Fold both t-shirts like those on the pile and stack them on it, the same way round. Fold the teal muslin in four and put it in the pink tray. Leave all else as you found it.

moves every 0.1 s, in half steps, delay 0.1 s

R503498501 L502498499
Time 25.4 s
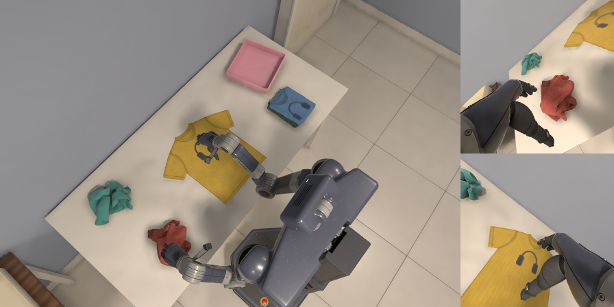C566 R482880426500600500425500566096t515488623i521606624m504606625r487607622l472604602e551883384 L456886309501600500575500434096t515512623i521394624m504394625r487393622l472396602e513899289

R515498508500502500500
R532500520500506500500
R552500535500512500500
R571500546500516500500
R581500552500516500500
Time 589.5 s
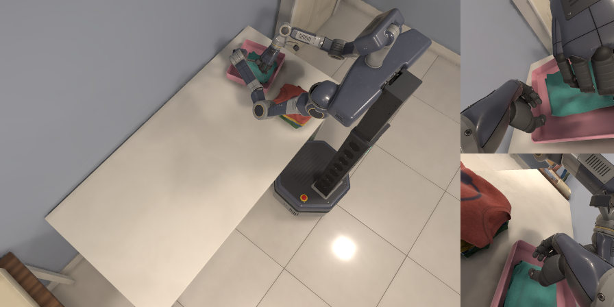C566 R561907563495600498437495423024t515527625i521566626m504566626r488566621l472568609e650873569 L525908572499600507483507402023t515473625i521435626m504434625r488434622l472432609e550868473

R517468532497508499500 L498470472499490498500
R517472536497508499500 L497474470499490498500
R518474538497508499500 L497476470499490498500
R518476538500508500500 L496478469499492498500e496502478
R519480535500506500500 L496480469499492498500e496502478
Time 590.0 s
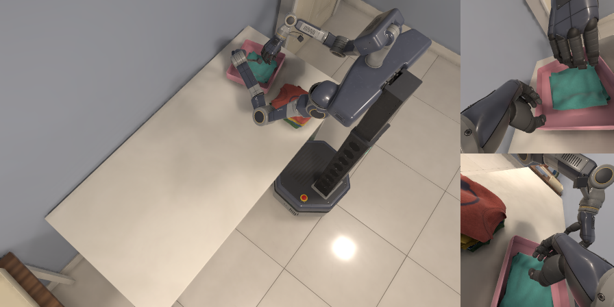C566 R566899573495600496431493428024t515527625i521566626m504566626r488566621l472568609e653871572 L524901564500600507493507400023t515473625i521435626m504434625r488434622l472432609e550870467

R517484530500506500500 L497484475500494500500
R512488521 L500490482500496500500
R507494510499502498500
hold
hold
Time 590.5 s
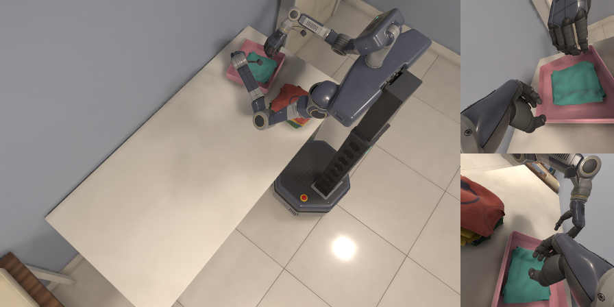C566 R569896579495600495428493431024t515527625i521566626m504566626r488566621l472568609e655870574 L523898559500600507498507400023t515473625i521435626m504434625r488434622l472432609e550872463

hold
R505488502501502502500t500497500i500504500m500504500r500504500l500504500 L498488487t500503500i500496500m500496500r500496500l500496500
R512476506499504503500t500489500i500512500m500512500r500511500l500512500 L497476475t500512500i500488500m500488500r500489500l500489500
R517466507498506501500t500481500i500519500m500515500r500515501l499520500 L496466464502502499500t500520500i500480500m500485500r500483500l500481500
R521460507498508501500t500475500i500524500m500519501r500520501l500520499e513492514 L494460456502502499500t500525500i500476500m500480501r500477500l500479498
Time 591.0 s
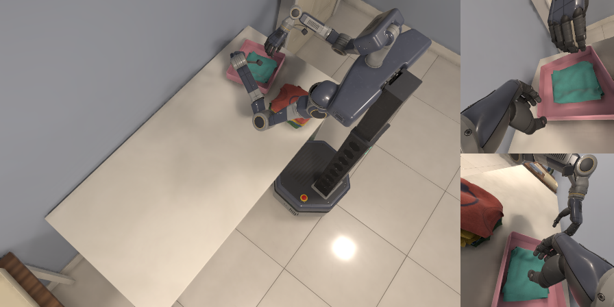C566 R570893580494600495426492433038t515521625i521574626m504574626r487573621l472576609e656870574 L522895556500600507497507400038t515480625i521426626m504426625r488426622l472424609e549872461

R525456510499510503500t501477500i500525499m500522500r500522500l501519495 L495458453t500523500i500475499m500475500r500478501l500479495
R527458509499510503500t501481499i500518499m500523500r500521499l501513495 L497458453502502499500t500519499i500483499m500477500r500481499l500484494
R528460507498508501500t500487498m500517499r500514499l500510495 L500460449t500512498m500485499r500489499l500490495
R528464507498508501500i500504499r500508500 L501462446502502499500i500495499r500491499
R529466506498510501500r500505500 L503466447503502501500r500495500
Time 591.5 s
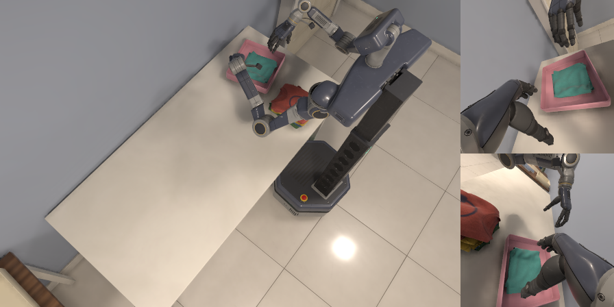C566 R577882582492600494421490439096t515489624i521604625m504605626r487603622l472602603e661869577 L521884543501600509496509401096t515511624i521397625m504395626r487397622l472398603e549872454

R532468507498510501500 L507468446
R533472504500510500500 L508470443500502500500
R535474503500512500500 L510472442502504499500
R537476502499512503500 L512474443e505502469
R536480500499512503500 L517476443500504500500
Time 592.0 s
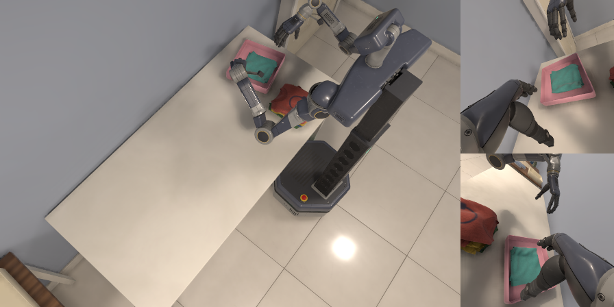C566 R585874584490599495415489448096t515488623i521604625m504607626r487607622l472604602e666871577 L522875528500599512493512401096t515512623i521395625m504394625r487393622l473398603e551874447

R537482498498512501500 L519478442500504500500
R539482497498510501500 L520480444
R539484494498510501500 L521482443502502499500
R541486493500510500500 L523484442
R540488492500510500500 L526486443502504499500
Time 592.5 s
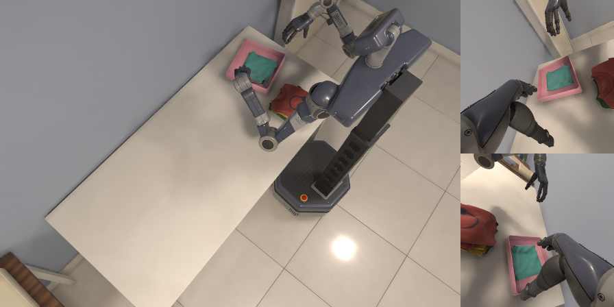C566 R595869583488599495410487458096t515488623i521604625m504607626r487607622l472604602e671874574 L527870512500599513491513401096t515512623i521395625m504394625r487393622l473398603e555876439

R539490492498510501500 L527488445e517504467
R532494493498508501500 L523492456e510496462
R522496494500506500500 L516496470e507496474
R512500497 L508498485499502498500
hold
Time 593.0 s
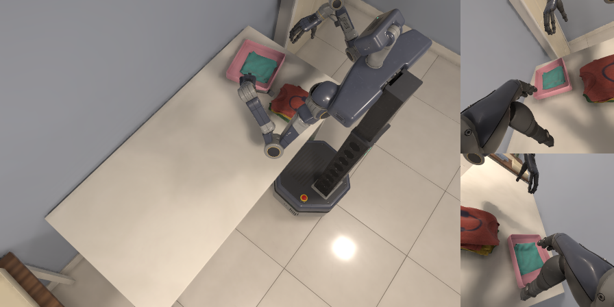C566 R603868581487599495407486465096t515488623i521604625m504607626r487607622l472604602e676877570 L532868500501599514490514402096t515512623i521395625m504394625r487393622l473398603e560877431

L500500500500500500500
R502498499
hold
hold
hold
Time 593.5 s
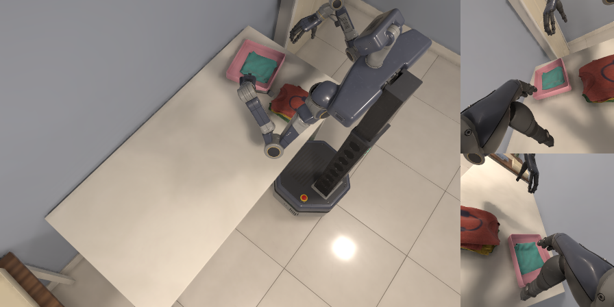C566 R603868581487599495407486465096t515488623i521604625m504607626r487607622l472604602e676877570 L532868500501599514489514402096t515512623i521395625m504394625r487393622l473398603e560877431

L502498499
hold
hold
hold
hold
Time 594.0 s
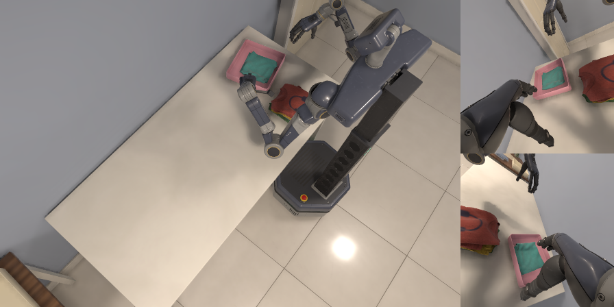C566 R603868581487599495407486465096t515488623i521604625m504607626r487607622l472604602e676877570 L532868500501599514489514402096t515512623i521395625m504394625r487393622l473398603e560877431

hold
hold
hold
hold
hold
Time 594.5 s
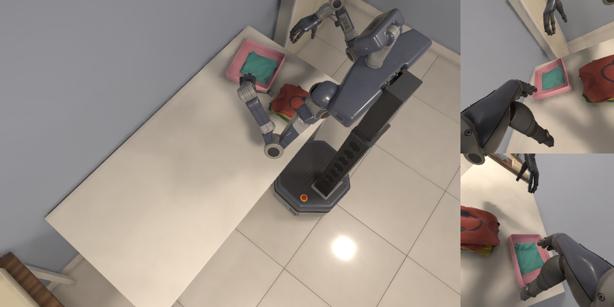C566 R603868581487599495407486465096t515488623i521604625m504607626r487607622l472604602e676877570 L532868500501599514489514402096t515512623i521395625m504394625r487393622l473398603e560877431

done
